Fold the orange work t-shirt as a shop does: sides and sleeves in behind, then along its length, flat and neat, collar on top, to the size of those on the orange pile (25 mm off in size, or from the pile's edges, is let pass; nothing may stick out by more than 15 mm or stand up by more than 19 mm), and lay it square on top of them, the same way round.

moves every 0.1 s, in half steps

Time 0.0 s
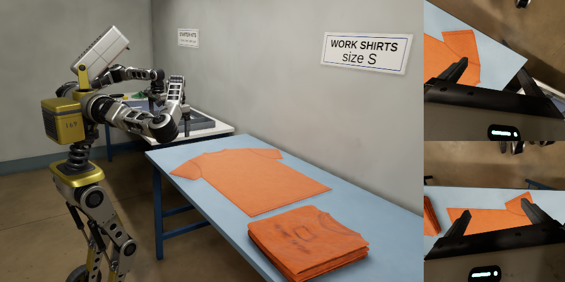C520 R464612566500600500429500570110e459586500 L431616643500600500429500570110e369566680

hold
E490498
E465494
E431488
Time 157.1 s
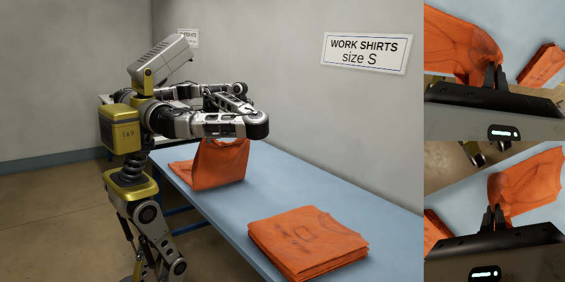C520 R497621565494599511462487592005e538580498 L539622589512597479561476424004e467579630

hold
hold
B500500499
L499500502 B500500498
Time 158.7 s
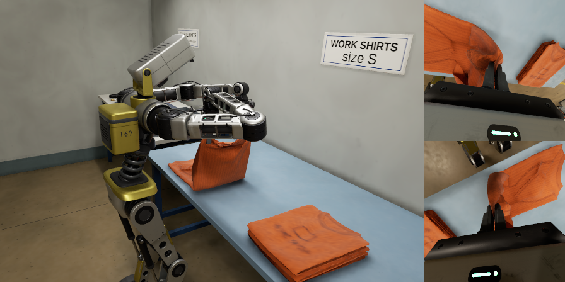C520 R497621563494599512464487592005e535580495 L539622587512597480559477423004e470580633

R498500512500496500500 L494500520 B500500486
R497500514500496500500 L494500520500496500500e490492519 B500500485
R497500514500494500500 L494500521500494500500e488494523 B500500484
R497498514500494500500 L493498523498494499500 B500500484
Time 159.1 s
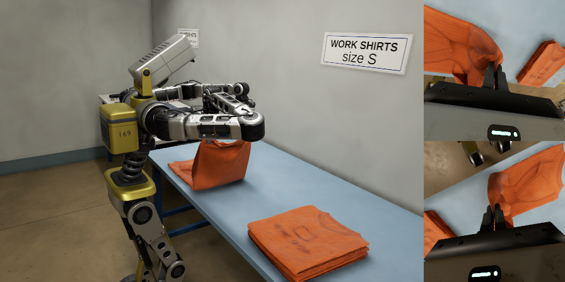C520 R497621563494599512465487593005e533580493 L540622586512597479559476423004e472579635

R498500514499494502500 L492500525500494500500 B500500483
R497500516500494500500 L493500525500492500500 B500500482
R499500517500494500500 L493500525500492500500 B500500481
R498500519500494500500 L492500529500492500500 B500500481
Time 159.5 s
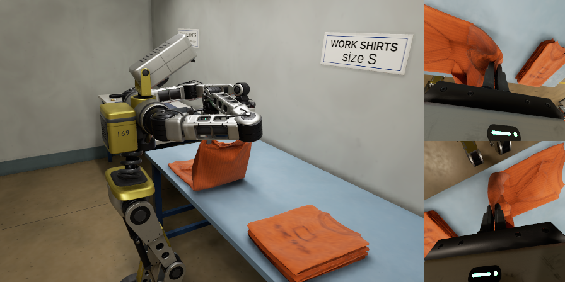C520 R497621562494599512465487593005e531580492 L540622585512597479559476423004e475580637

R496500520500494500500 L491500531500494500500 B500500481
R496500520500494500500 L492500531500494500500 B500500480
R497500518500492500500 L490500531499492502500 B500500479
R497500520502492501500e503496520 L489500530499492502500 B500500478
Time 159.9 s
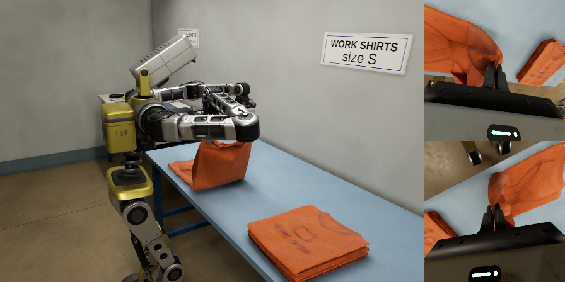C520 R497621562494599512466487593005e528580490 L540622585511597479558476422004e477580640

R497498522502492501500e504492520 L491500533500492500500 B500500478
R497498522500492500500 L491500535500492500500 B500500478
R495500522500492500500 L489500534500490500500 B500500478
R496500522500492500500 L490500535500490500500 B500500477
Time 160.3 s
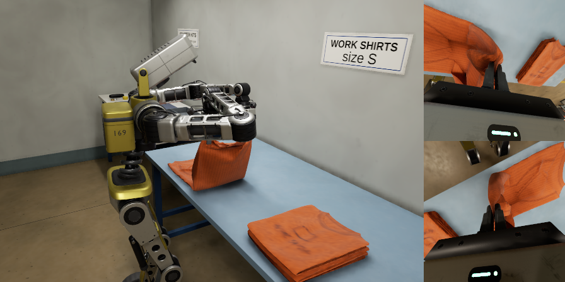C520 R497621562494599512466487593005e525579488 L540622584511597479558476422004e480581643

R496500522500492500500 L490500537500492500500e481492532 B500500476
R498500524500492500500 L489500536500492500500e482496532 B500500476
R497500524500490500500 L490498537500490500500e483500531 B500500476
R497500524500490500500 L490500539500490500500e481500533 B500500476
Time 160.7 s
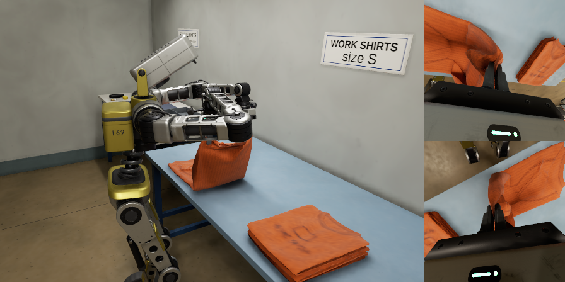C520 R497621561494599512467487593005e522579487 L540622583511597479557476422004e483580645

R497500524500492500500 L488500540500490500500 B500500475
R498500526500492500500 L489498539500490500500 B500500475
R496500526500490500500 L490500539500490500500 B500500475
R497500526502490500500 L489502539500490500500 B500500475
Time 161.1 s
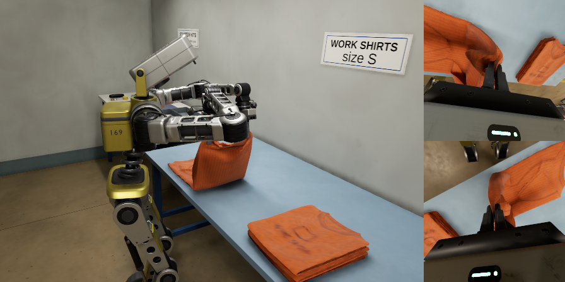C520 R497621561494599512467487594005e518579486 L540622583512597479557476421004e486580648

R495500526502490500500 L489500541500490500500 B500500475
R496500526500490500500 L488500541500490500500 B500500475
R496500526500492500500 L489500539500490500500 B500500475
R497500524500492500500 L490500539500490500500 B500500475
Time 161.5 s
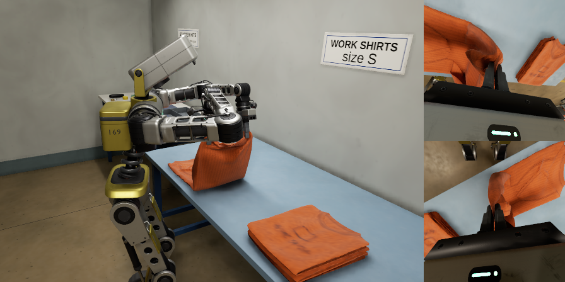C520 R497621561494599512468487594005e514579484 L540622583512597479557476421004e489581650

R497500524500490500500 L489500540500490500500 B500500476
R498500526500490500500 L489500540500490500500 B500500476
R496500526500490500500 L490500540500492500500e478496530 B500500475
R496500524500492500500 L489500540500492502500e477492530 B500500475
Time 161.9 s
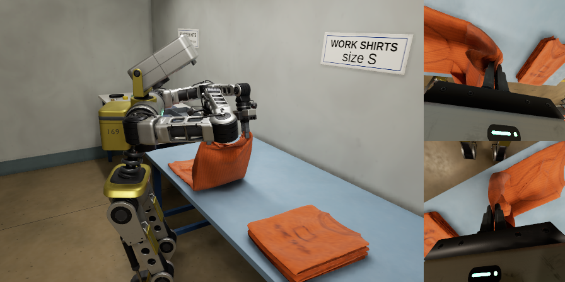C520 R497621561494599512467487594005e510579484 L541622583511597479556476421004e492581652

R497500524500492500500 L489498538500490500500e475498533 B500500476
R497498524500490500500 L488498539500490500500 B500500477
R496500526500490500500 L489500539500490500500 B500500477
R496500524500492500500 L489502537500490500500 B500500477
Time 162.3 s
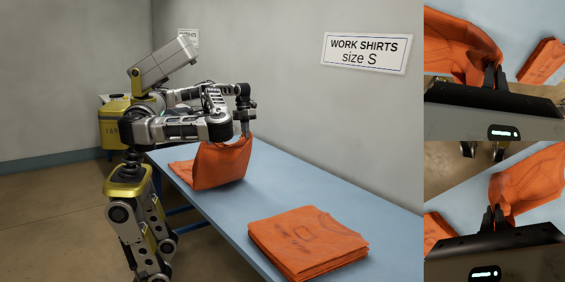C520 R497621561494599512467487594005e506578483 L540622583511597479557476421004e494581653

R496500523500492500500 L490500537500490500500 B500500477
R497500523500492500500 L491500538500492500500 B500500477
R497500523500492500500 L491500536500492500500 B500500478
R498500523502490500500 L490500536500490500500 B500500479
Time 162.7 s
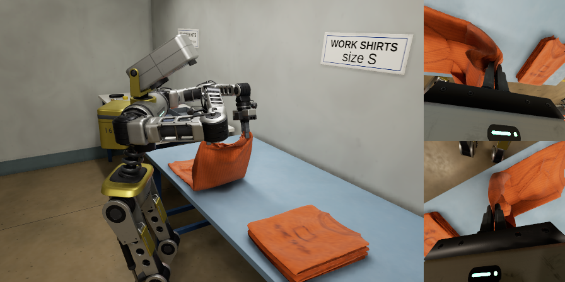C520 R497621561494599512468487594005e502578483 L540622583511597479557476421004e496582654

R498498523502492500500 L490500536500490500500 B500500479
R496498523500492502500 L491500535500492500500 B500500480
R496500521500492500500 L491500533500492500500 B500500481
R497500521500492500500 L491500533500492500500 B500500481
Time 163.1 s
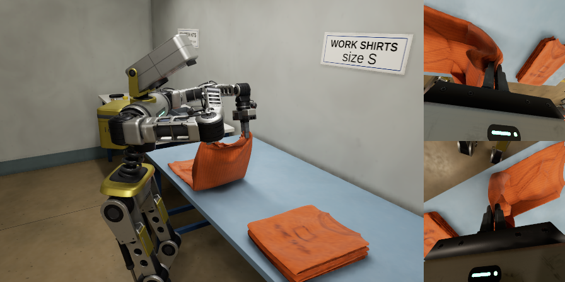C520 R497621561494599512467487593005e499578483 L540622583512597479557476421004e498583656

R497500521500492500500 L491498531500492500500 B500500481
R497500519500494500500 L491498529500492500500 B500500482
R499500517500494500500 L492500529500492500500 B500500483
R499500517500494500500 L492500529500494500500 B500500484
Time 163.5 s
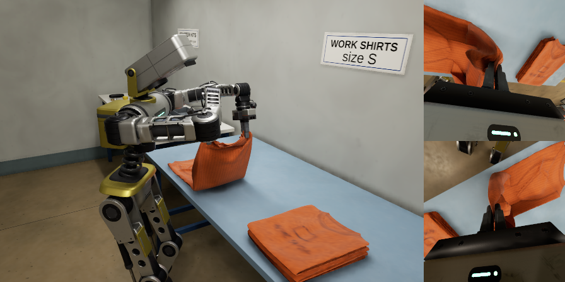C520 R497621561494599512467487594005e496578483 L540622583512597479557476422004e499583656

R497500518500494500500 L492500530500494500500 B500500485
R497500518500492500500 L494500527500494500500 B500500486
R497500516500494500500 L494500525500492500500 B500500486
R497500516500496500500 L493500523 B500500487
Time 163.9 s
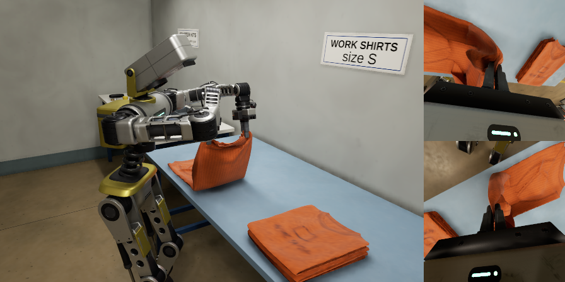C520 R497621561494599512467487593005e493578484 L540622584512597479558476422004e499584657

R498500513500496500500 L493500522500494500500 B500500488
R499500513500494500500 L495500521500494500500 B500500489
R499500513500494500500 L494500519500496500500 B500500489
R498498511500496500500 L494500517500496500500 B500500490
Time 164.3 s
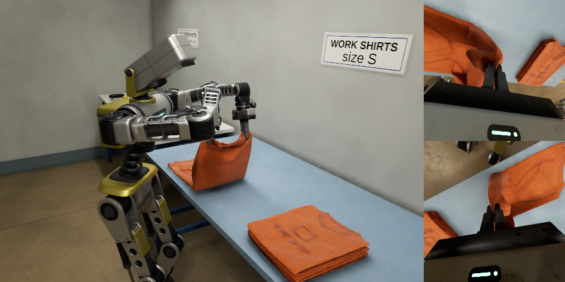C520 R497621562494599512466487593005e491578485 L540622584512597479558476422004e499584658

R497498510500496500500 L496500517500496500500 B500500491
R497500510 L496500517500496500500 B500500493
R500500511501498502500 L495500515500496500500 B500500494
R499500509501496502500 L497500512500496500500 B500500494
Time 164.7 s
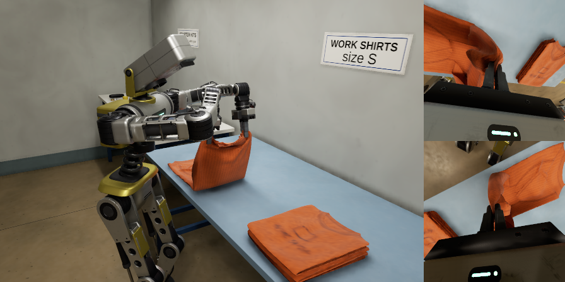C520 R497621562493599512466487593005e490578485 L540622585512597479558476422004e499584658

R499500507 L498500510 B500500495
R500500504 L497500508500498500500 B500500496
R500500504500498500500 L499500507 B500500497
R500500504 L499500507500498500500
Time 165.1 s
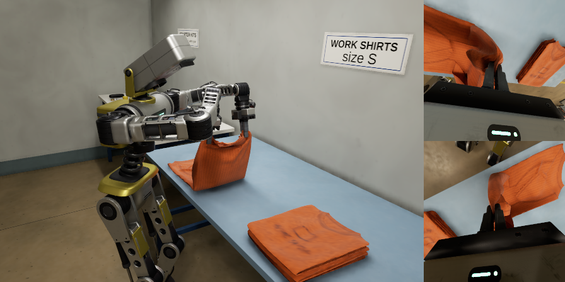C520 R497621563493599512465487593005e489578486 L540622586512597479558476422004e499584659

R500500504 L499500507
L500498504500498500500
L499498503
R498500501
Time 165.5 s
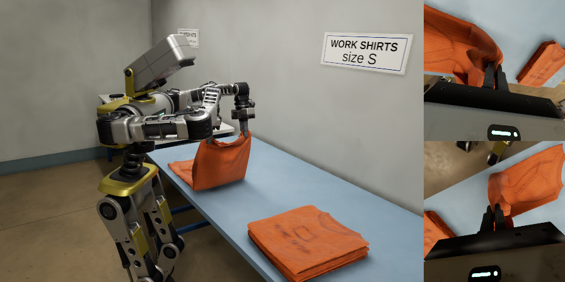C520 R497621563493599512465487593005e490578486 L539622587512597479559476423004e498584659

hold
hold
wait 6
R507508490500502500500 L505508491500498500500
R513516479500506500500 L511516480501496502500
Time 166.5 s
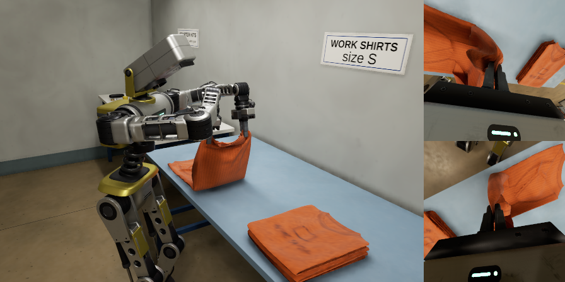C520 R497622563494599512465487593005e490578486 L540622586512597479560476423004e499584659

R517520473498508501500 L517522473501494502500
R518522470498508501500 L520522471500492500500
R520526467498508501500 L519526470500490500500
R521528464498508501500 L520528465501492502500
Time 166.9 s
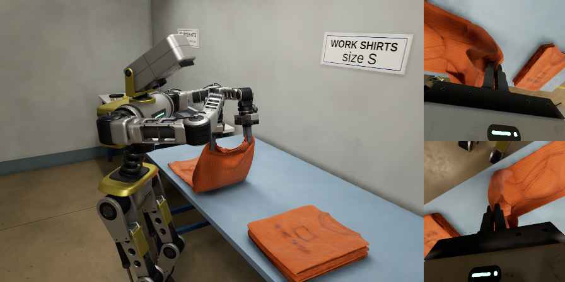C520 R501627556494599511471487595005e489581480 L543628580512597481564478426004e505586654

R525530463500508500500 L523530463501492502500
R526532460500510500500 L525532463501490502500
R525534458498510501500 L526534460499488503500
R524536456498510501500 L527534457499488503500
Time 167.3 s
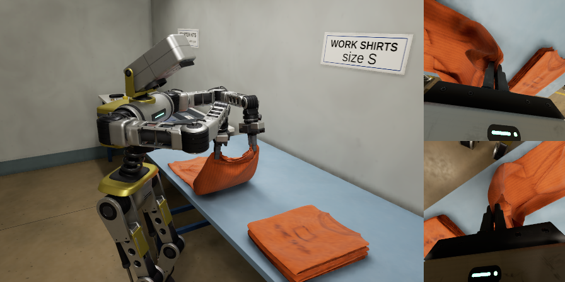C520 R507634547494599511477488597005e487585473 L549635571511598482570479431004e511588646

R526536456498512501500 L524536456501490502500
R528538455498512501500 L526538456501490502500
R530540454497512499500 L528540455501488502500
R528540455497512499500 L528540455501488502500
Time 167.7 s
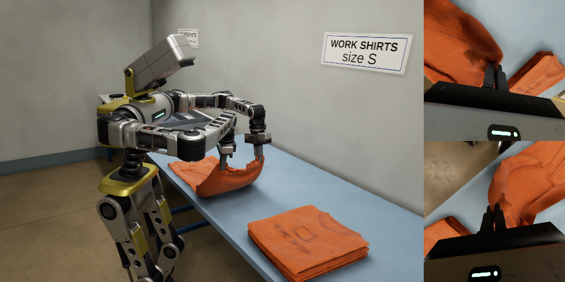C520 R513643538495599510486489598005e485589467 L555643562510598484575482437004e517592635

R527540453498512501500 L526540456501488502500
R525542454498512501500 L525542458501488502500e519510450
R524544456498512501500 L525542458501490502500
R525544458498512501500 L525540458501490502500
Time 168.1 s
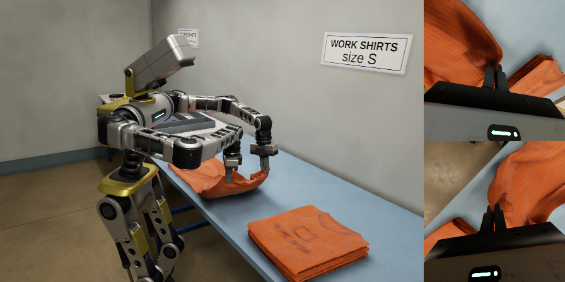C520 R518652528495599509495490599005e482594462 L560652552509598485581484443004e522595624

R524544461498510501500 L522544462501488502500
R523546463497510499500 L521546464501488502500
R519546468497510499500 L519544468499490503500
R517544469498510501500 L518542470499490503500
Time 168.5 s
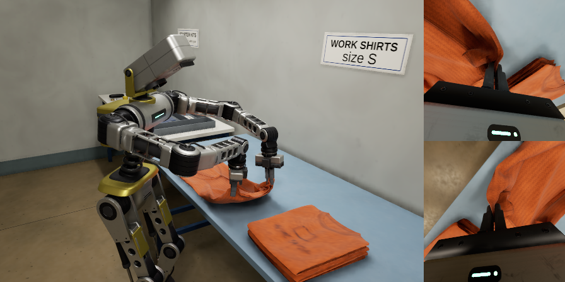C520 R523662520495600508502492600005e480598460 L565662544508599487585486450004e524600613

R516542471498510501500 L517542473501490502500
R517542473500510500500 L515542474500490500500
R514540476500508500500 L514538476500492500500
R511536480497508499500 L513534481501492502500
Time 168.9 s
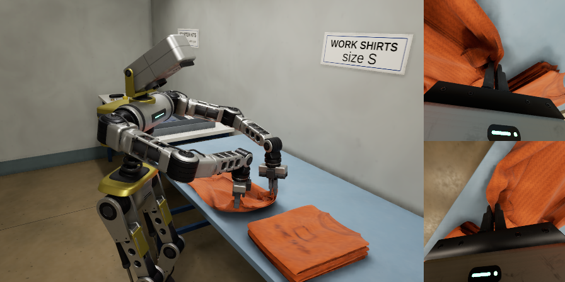C520 R527671514495600508509492599005e479602459 L568671538507599487589488456004e523604603

R511532484497508499500 L512530482501494502500
R509526485 L509526485500494500500
R505514491500502500500 L503516492
R501504497500502500500 L501504497
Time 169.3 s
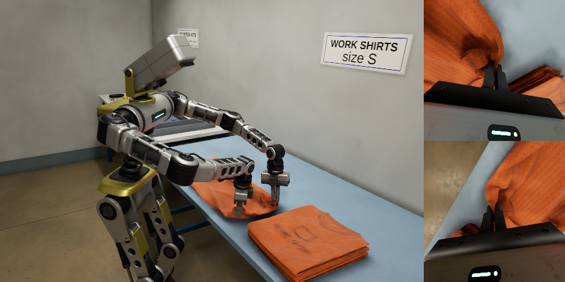C520 R528677511496600507513493599005e478605460 L570677535507599488591489459004e523607597

R500500500
hold
hold
hold
R499500498500500500540 L503500501500500500540
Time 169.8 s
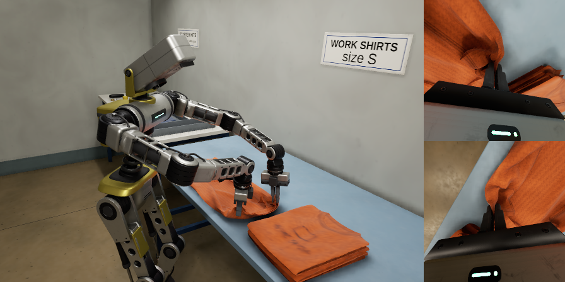C520 R528677511496600507513493599005e478605460 L570677535507599488591488459004e523607597

R497500497500500500540 L507500501500500500540
R496500495500500500537 L507500501500500500534
R496500495 L507500501
R496500495 L507500501
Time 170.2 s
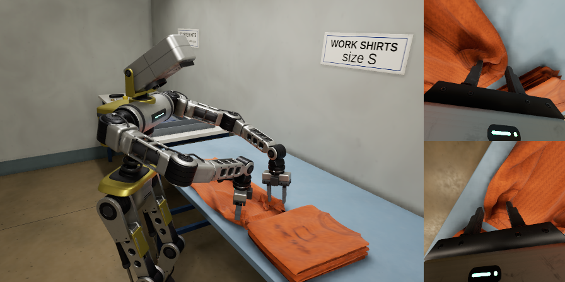C520 R528677510496600507513493599050e478605459 L572677536507599488591488459049e522607596

R496498495 L504498500
R498490496 L503486501501500502500
R498480501498502501500 L502474499503502501500
R500472504497504499500 L501466502503502501500
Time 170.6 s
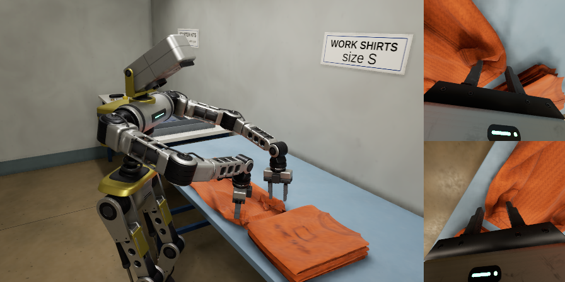C520 R527674509496600507514494599050e478604458 L572673535507599489590489458049e523605596

R500468504497504499500 L499462503503502503500
R497464503497504499500 L499456507505502502500e509468500
R495462504497504499500 L496456511505504502500e508470508
R492462501497506499500 L495458518505504502500
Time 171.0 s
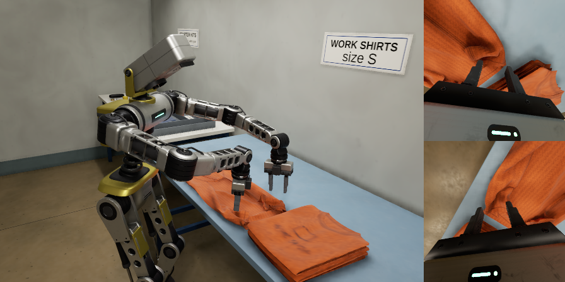C520 R526666510497600505517496598050e478600457 L572664537505600492589492456049e524600597

R488462503497506499500 L493464525506504504500
R484462503497504499500 L492468532504504505500
R480466500497504499500 L488472538504504505500
R478468499497504499500 L488478542505504502500
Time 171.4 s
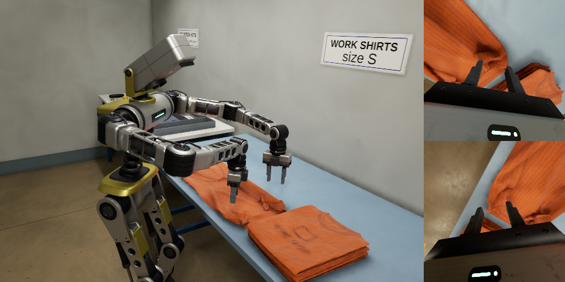C520 R523658510499600503521498598050e477595454 L570657545502600496588496453049e525596603

R476470500497504499500 L486482543505502502500
R476474500497504499500 L486486543503502503500
R476476500497504499500 L488488542503504503500
R478480499497504499500 L490490537503504503500
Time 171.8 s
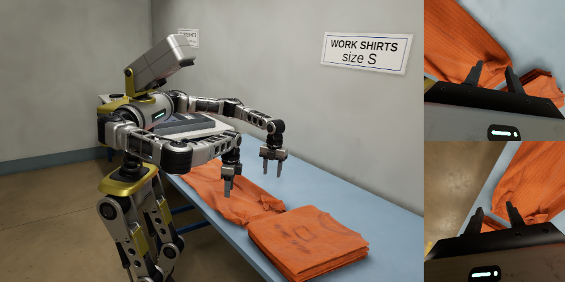C520 R517652510500600501524499597050e476592452 L567654554501600499587499451049e524595612

R482482499 L491492530503502503500
R491490500498502501500 L494496516
L498498505
hold
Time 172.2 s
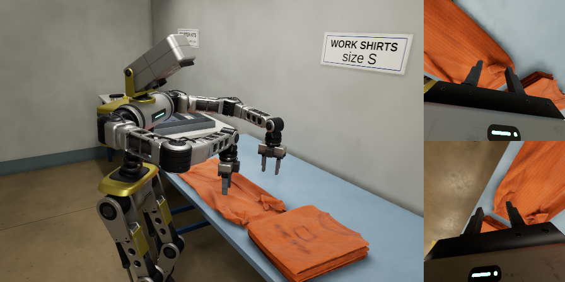C520 R516650510500600500525500597050e475591451 L566653557500600500587500450049e524594616

L500500500
R498500501500500500475 L498502501500498500485
L493506503497494499500
L488512507496488500500
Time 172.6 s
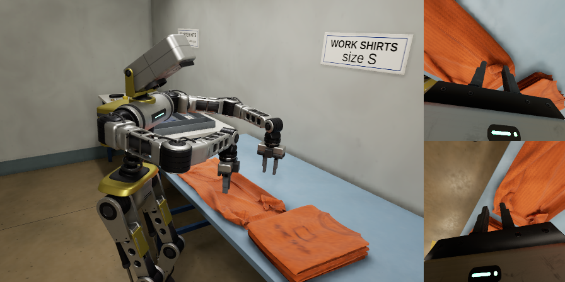C520 R515650510500600500525500597025e475591451 L565654558500600499588499453034e524595617

R501502502 L486514508494482501500
R499502503 L484518509491480500500e493502529
R499502503 L481520511491478500500e490508533
R499502503500502500500 L478520510491474500500e489510533
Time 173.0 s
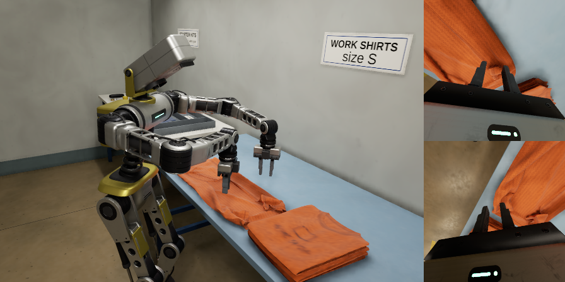C520 R515651511500600500526500597025e475591451 L561658560501600493595497468034e522596623

L478522510489472500500
R498504501 L480526509489472500500
R499502503 L482526508489472500500
R499502503500502500500 L481526506487472501500
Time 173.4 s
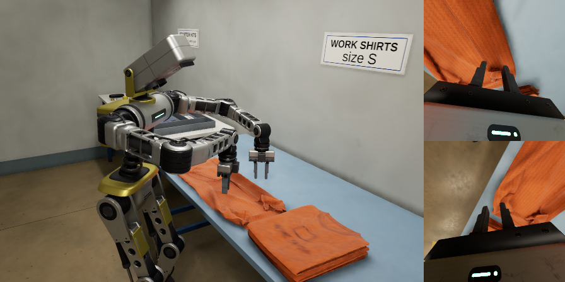C520 R515651511500600500526500596025e475591451 L557663562503599485599495490034e519599630

R499502503 L483528505487470499500
R498504501 L486530502488470499500
R498504501500502500500 L488530499489470500500
R499502503 L491532495487470501500
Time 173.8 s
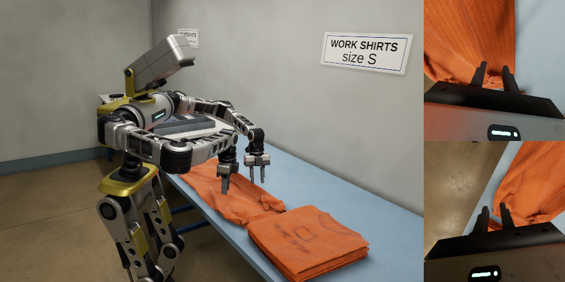C520 R515652511500600500528500596025e475592451 L554670562508597477599495514034e515603636

R499502503 L494532492487472499500
R497504503 L496530491488472499500
R497504503500502500500 L498528490491472500500
L500528489491474500500
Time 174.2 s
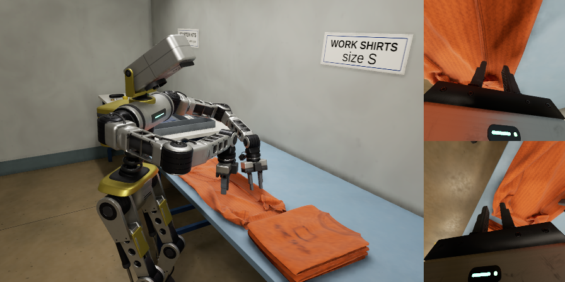C520 R514653512500600500529500596025e476592452 L553676560514595472594497535034e513607638

R499502503500502500500 L500526489491478500500
R499504503 L500524489491480500500
R497504503500502500500 L501520488491482500500
R497504503 L502518490494484501500
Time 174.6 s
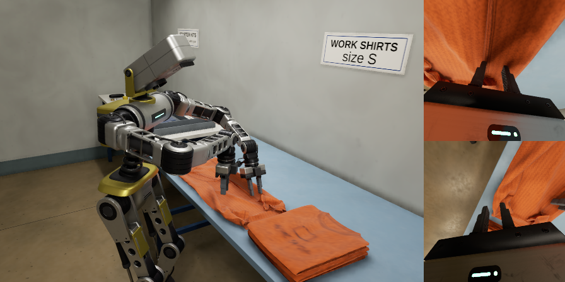C520 R514653513500600500530500595025e476592452 L553681557518593468587500548034e512610637

R497504503500502500500 L506510484
R499504503 L511504475499498498500
R499504503 L514500472
R499504503500502500500 L514500472
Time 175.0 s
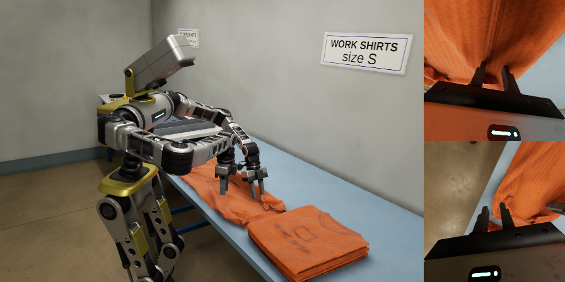C520 R513654513500600500531500595025e476593452 L556682552520593468586499551034e513612633

R497504503 L515500474498500501500
R497504503500502500500 L512500473e511498475
R497504503 L512500473499500498500
R499504503502502499500 L514500472499500498500
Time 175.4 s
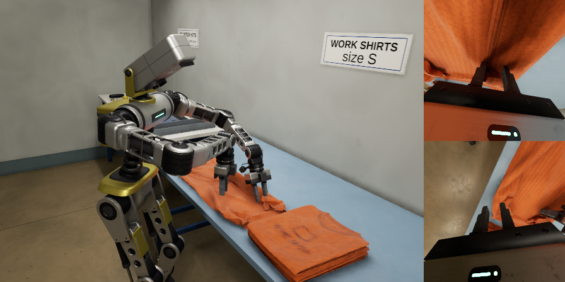C520 R513655514500600500532500595025e476593453 L558682546520592467586500551034e516613627

R499504503 L514500472
R499502503500502500500 L514498472
R497502503 L514500472497500499500
R497504503500502500500 L514500472
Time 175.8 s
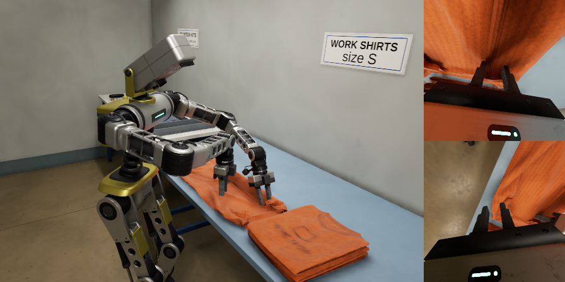C520 R512656515500600500534500594025e476594453 L562682540520592466586500551034e517614621

R497504503500502500500 L512500473
R497504503500502500500 L513500475
R499504503500502500500 L514500472
R499504503 L514500472499500498500
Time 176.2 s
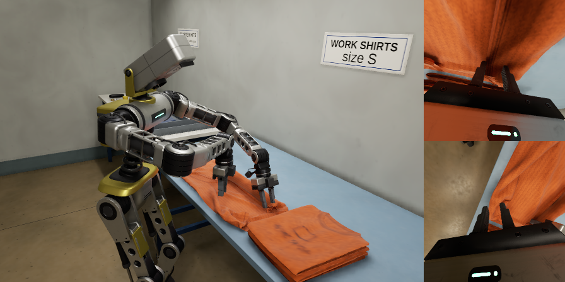C520 R512657516500600500535500594025e476594453 L564682534520592466586500550034e519615615

R499502503500502500500 L514500472
R497502503 L514500472
R497504503500502500500 L514500472497500499500
L514500472
